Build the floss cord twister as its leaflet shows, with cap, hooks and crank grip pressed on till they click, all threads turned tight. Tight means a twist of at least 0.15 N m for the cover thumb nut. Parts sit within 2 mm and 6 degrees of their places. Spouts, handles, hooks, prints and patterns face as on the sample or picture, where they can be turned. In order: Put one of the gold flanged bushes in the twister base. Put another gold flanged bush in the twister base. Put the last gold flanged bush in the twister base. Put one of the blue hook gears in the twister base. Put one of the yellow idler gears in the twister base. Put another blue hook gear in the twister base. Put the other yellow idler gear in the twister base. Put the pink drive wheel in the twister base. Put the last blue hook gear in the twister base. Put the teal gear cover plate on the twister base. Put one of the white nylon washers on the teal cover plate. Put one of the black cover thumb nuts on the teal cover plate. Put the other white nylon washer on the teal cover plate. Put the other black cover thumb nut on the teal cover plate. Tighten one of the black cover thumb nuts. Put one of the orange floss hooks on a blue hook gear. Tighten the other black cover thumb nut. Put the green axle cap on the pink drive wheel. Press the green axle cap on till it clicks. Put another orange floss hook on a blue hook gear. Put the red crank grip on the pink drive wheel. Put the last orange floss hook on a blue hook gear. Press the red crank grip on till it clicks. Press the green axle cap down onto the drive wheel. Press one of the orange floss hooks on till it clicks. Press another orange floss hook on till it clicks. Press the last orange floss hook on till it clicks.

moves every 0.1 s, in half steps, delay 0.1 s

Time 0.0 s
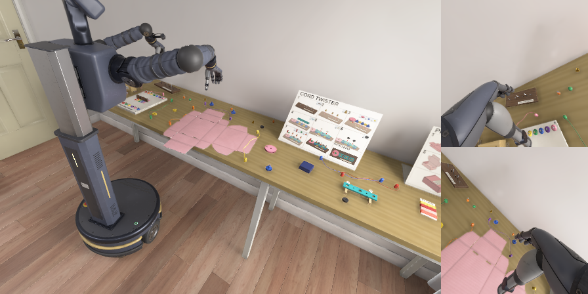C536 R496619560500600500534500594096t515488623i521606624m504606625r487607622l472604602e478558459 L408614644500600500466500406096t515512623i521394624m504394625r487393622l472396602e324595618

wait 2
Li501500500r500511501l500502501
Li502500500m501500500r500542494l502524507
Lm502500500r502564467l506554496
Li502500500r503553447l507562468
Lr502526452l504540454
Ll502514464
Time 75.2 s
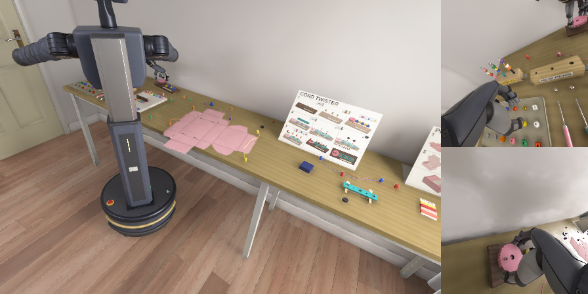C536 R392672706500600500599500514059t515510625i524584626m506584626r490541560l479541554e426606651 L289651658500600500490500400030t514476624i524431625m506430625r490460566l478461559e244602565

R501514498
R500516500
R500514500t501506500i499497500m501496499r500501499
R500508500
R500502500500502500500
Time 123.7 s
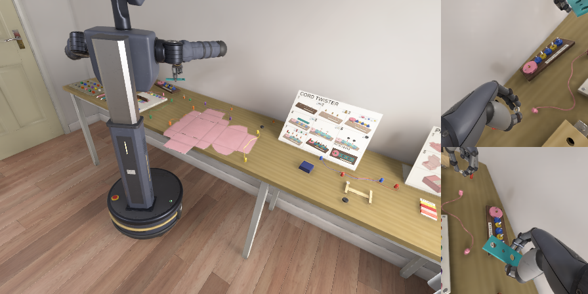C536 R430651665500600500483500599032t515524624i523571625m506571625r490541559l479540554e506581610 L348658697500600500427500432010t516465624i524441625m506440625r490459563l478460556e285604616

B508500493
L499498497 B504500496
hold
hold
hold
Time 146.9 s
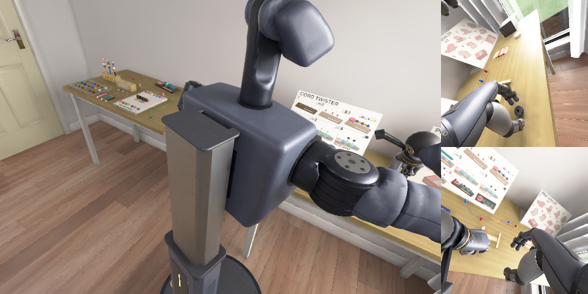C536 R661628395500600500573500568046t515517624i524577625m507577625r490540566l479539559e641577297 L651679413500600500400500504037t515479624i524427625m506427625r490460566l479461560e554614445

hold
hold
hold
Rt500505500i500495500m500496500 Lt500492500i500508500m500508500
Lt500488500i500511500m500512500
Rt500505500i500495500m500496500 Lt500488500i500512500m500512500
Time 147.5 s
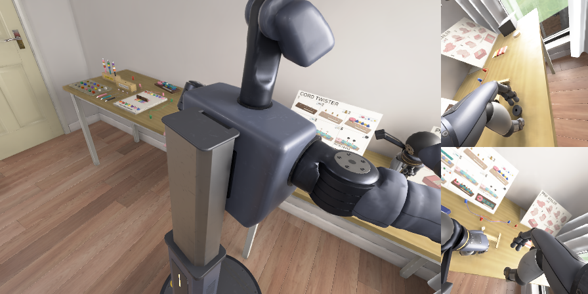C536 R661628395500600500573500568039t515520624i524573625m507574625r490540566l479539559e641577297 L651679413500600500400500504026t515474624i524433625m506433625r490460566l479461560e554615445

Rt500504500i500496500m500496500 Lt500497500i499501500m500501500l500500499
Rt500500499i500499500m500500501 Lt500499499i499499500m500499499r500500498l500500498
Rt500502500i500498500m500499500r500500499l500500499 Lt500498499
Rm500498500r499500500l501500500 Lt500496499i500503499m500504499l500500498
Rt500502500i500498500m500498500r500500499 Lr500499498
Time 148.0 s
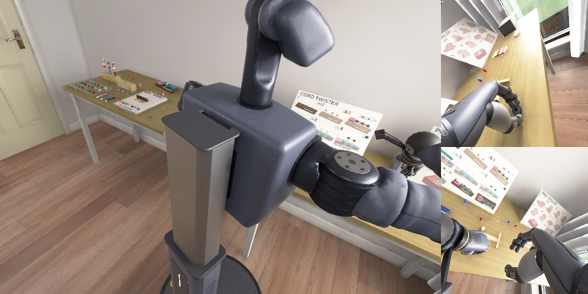C536 R661628395500600500573500568033t515523624i524570625m507572625r490540565l479539559e641577297 L651679414500600500400500504020t515470624i523435625m506435625r490460564l479461558e554615445

Rt500502500r500500499l500500499
Rr500500501l500500501 Li500502500l500500499
R499502502t499500500i500501500m500499500r500500501 L498496499
R500506506500504500500i500501500l500500501 L498488499
R502512518500510500500t500499500 L496472505
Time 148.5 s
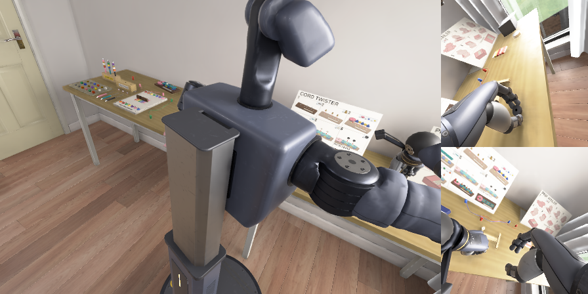C536 R661628395500600500574500567030t515525624i524569625m506570625r490540566l479539560e642577297 L651678413500600500400500504019t515471624i524437625m506437625r491459562l479461557e554615446

R503520531500516500500 L489458513
R505530544500524500500 L467448532
R507538556500536500500 L440448559e449482590
R509540563500544500500e526512597 L418454578e429482604
R507540567501548498500e519512605 L408460585e416484601
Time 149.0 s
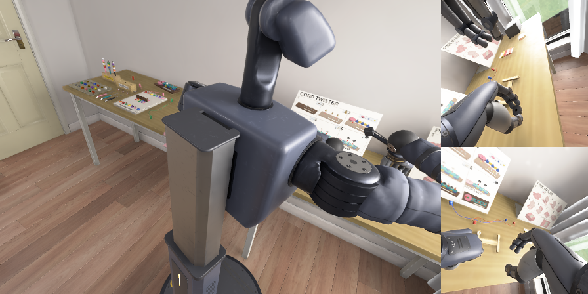C536 R662637407499600500589501546031t515524624i524570625m506570625r490540566l479539560e647580315 L640666424500600501400500504019t515471624i524437625m506437625r491459562l479461557e544611464

R508538565501548498500 L406468587e409484590
R507540560500548500500 L406472587e404480581
R508540558500550500500 L406476587e399480571
R509542561498550499500 L405478589e393480563
R509544563499548497500 L405480589e391478553
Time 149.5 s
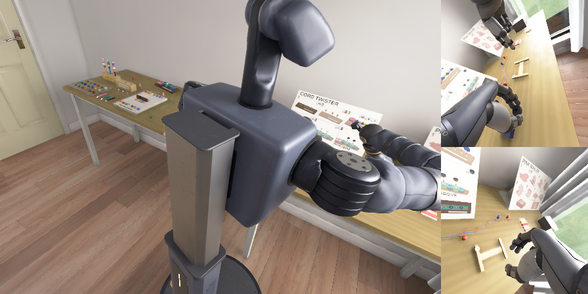C536 R665648424499600500600501502031t515524624i524570625m506570625r490540566l479539560e647585344 L615659447500600500400500504019t515471624i524437625m506437625r491459562l479461557e518606484

R507548560501548498500 L407480589e390474544
R507554556501546498500 L407478589e391466536
R505562549500544500500 L406478587500500500500e388466527
R505562538500538500500 L410480582e393464518
R504560525501530498500 L416480577
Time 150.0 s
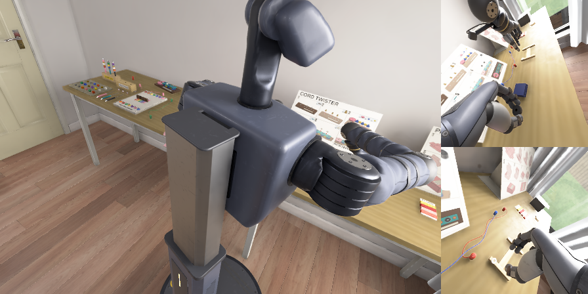C536 R666663438499600500592500462031t515524624i524570625m506570625r490540566l479539560e637595369 L590653470501600500400501504019t515471624i524437625m506437625r491459562l479461557e488598492

R503548514501520498500 L435482561t501496500m500501500
R502532505501512498500 L460490538
R502518501 L481494516
L493498506
hold
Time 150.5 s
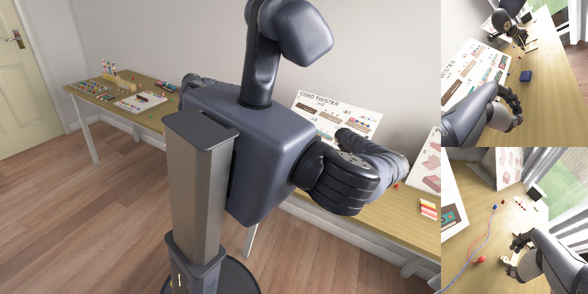C536 R667671440500600500588500452031t515524624i524570625m506570625r490540566l479539560e632600375 L580650480501600500400501504019t515470625i524437625m506436626r491459562l479461557e477594492

hold
hold
hold
R503510499501508503500
R503520499501514503500
R500526500500512500500
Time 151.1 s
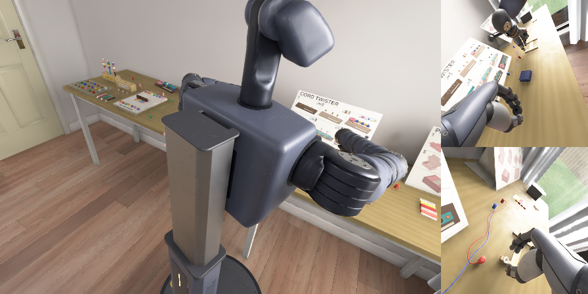C536 R667673440499600500585501448031t515524624i524570625m506570625r490540566l479539560e630602377 L580650480500600500400500504019t515470625i524437625m506436626r491459562l479461557e477594492

R500524500
R498524499
R501522498
R500514500
hold
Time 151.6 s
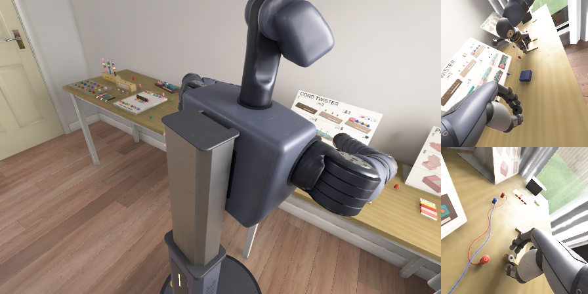C536 R667678440500600500584500446031t515524624i524570625m506570625r490540566l479539560e627605379 L580650480500600500400500504019t515470625i524437625m506436626r491459562l479461557e477594492

hold
hold
Rt500508500i500491500m500492500
Rt500502500i500499500m500499500
Rt500503500i500498500m500498500r500500498l500500498
Rt500504500i500494500m500495500r499500500l501500500
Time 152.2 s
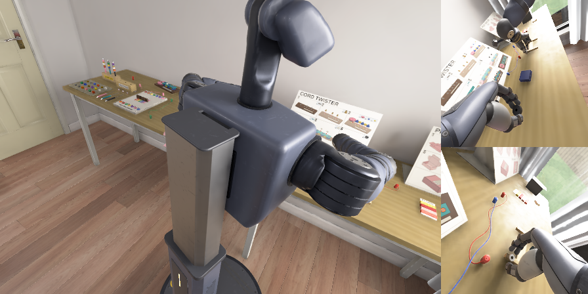C536 R667679440500600500584500446023t515528624i524565626m506566625r490540566l479539560e627605379 L580650480500600500400500504019t515470625i524437625m506436626r491459562l479461557e477594492

Rt500504500i500494500m500495500r499500500
Rt500504500i500494500m500495500r500500501l500500501
Rt500504500i500497500m500496500
Rt500501499i500498499m500498499
Rt500502499i500498499m500498499r500500498l501500498
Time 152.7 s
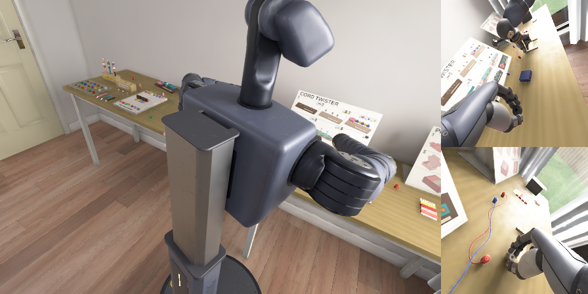C536 R667678440500600500584500446012t515533624i524559626m507560626r490540566l478539560e627605379 L580650480500600500400500504019t515470625i524437625m506436626r491459562l479461557e477594492

Rt500501500i500498500r500501500l501500500
Rt500502500i500498500m500498500r500500499l500500499
Rr500500499l500500499
R500496500r500500498
R500490500t500503500r500501498l500501498
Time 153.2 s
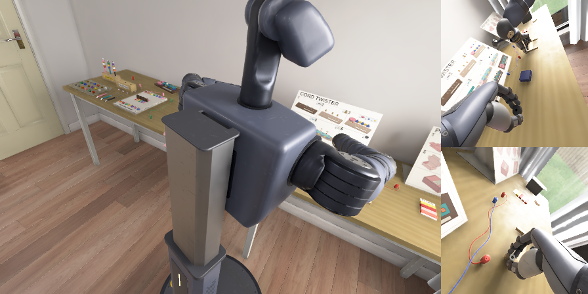C536 R667678440500600500584500446011t515533624i524558625m507559625r490540565l479539558e627605379 L580650480500600500400500504019t515470625i524437625m506436626r491459562l479461557e477594492

R499476497500496500500
R495462496500492500500r500500499
R487448489500480500500t500503499i499498499
R470438478500466500500t500502499e552460434
R454438464499452502500i500499500e557456415
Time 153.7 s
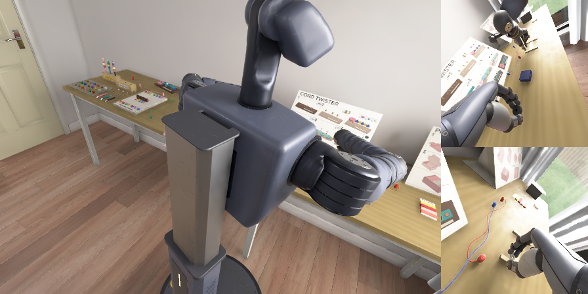C536 R665669438500600500590500456010t515533625i524557625m507559625r490541563l478540557e636599369 L580651480500600500400500504019t515470625i524437625m506436626r491459562l479461557e477594492

R441446452499444502500e551462408
R432456449499442502500e541470406
R430460448499440502500i499498499e532468414
R432462449499442502500e524472419 L500500500500498500500
R436464453500448500500m500498499e517472432
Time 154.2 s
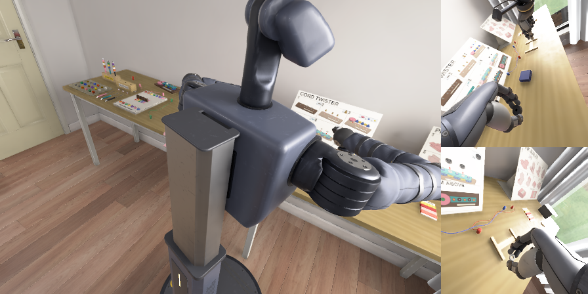C536 R649656426500600500600500505010t515533624i524557625m507559625r490541563l478540557e646590346 L580650480500600500400500504019t515470625i524437625m506436626r491459562l479461557e477594492

R446472461500460500500i500499500
R463480473499474502500 L500498500
R481490487499488502500
R493496495
hold
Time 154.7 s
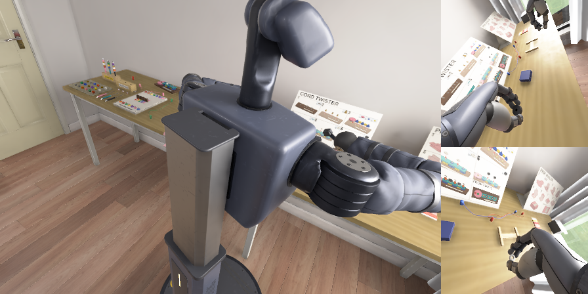C536 R638650418500600500595500531010t515533624i524557625m507558625r490541563l478540557e648587338 L580650480500600500400500503019t515470625i524437625m506436626r491459562l479461557e477594492

hold
hold
B500500502
B500500506
B501500511
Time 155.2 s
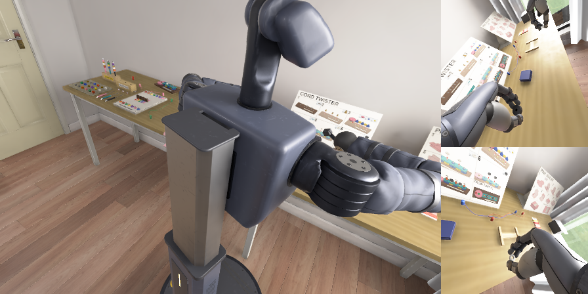C536 R638650419500600500595500531010t515533624i524557625m507558625r490541563l478540557e648587338 L579650480500600500400500502019t515470625i524437625m506436626r491459562l479461557e476594492

B501500516
R499500502 B501500521
R499500502 L497500501 B501500525
B502500529
B502500533
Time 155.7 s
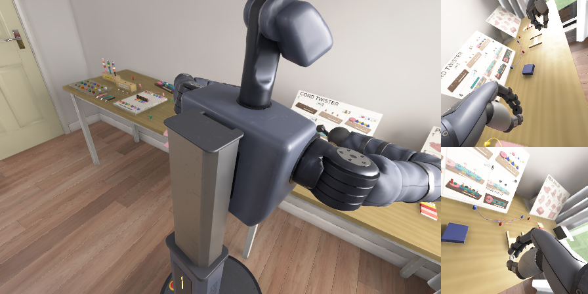C536 R633650429500600500592500539010t515533624i524557625m507558625r490541563l478540557e650587350 L569650485500600500400500494019t515470625i524437625m506436626r491459562l479461557e466594489

R499500502 B502500538
B502500542
B503500547
B503500550
R500500500500498500500 B503500554
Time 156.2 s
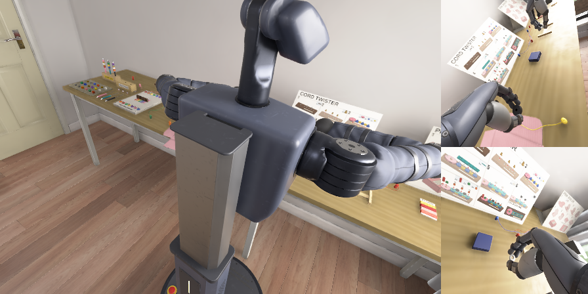C536 R621650448500600500585500553010t515533624i524557625m507558625r490541563l478540557e650587373 L549650494500600500402500478019t515470625i524437625m506436626r491459562l479461557e446594481

B503500557
R498498499 L498500499 B504500561
B504500565
B504500568
B504500571
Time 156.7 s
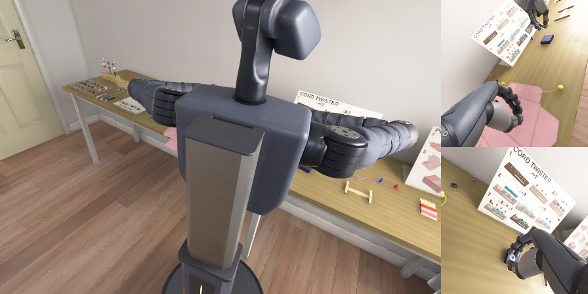C536 R599650472500600500570500572010t515533624i524557625m507558625r490541563l478540557e645587405 L519651500500600500410500457019t515470625i524437625m506436626r491459562l479461557e421594463

B504500573
R500500500 B504500576
B505500578
R498500499 B505500581
B505500583
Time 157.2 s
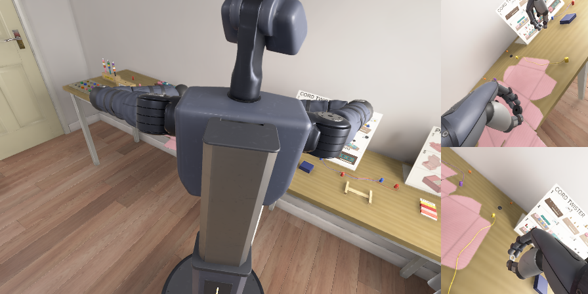C536 R566650493500600500547500588010t515533624i524557625m507558625r490541563l478540557e628587441 L481651497500600500426500433019t515470625i524437625m506436626r491459562l479461557e398594435

L498500499 B505500585
B505500586
B505500588
B505500589
B505500589
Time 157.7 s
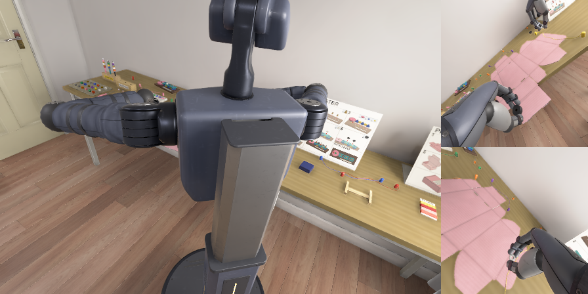C536 R523650504500600500517500599010t515533624i524557625m507558625r490541563l478540557e598587475 L441651481500600500451500413019t515470625i524437625m506436626r491459562l479461557e382594396

B505500589
B505500590
B505500590
B506500590
B506500589
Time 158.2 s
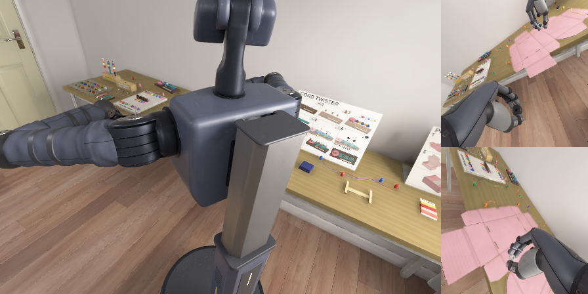C536 R477650501500600500484500599010t515533624i524557625m507558625r490541563l478540557e558587498 L407651453500600500481500402019t515470625i524437625m506436626r491459562l479461557e379594353

B505500589
B505500588
L501498498 B505500587
B505500585
B505500583
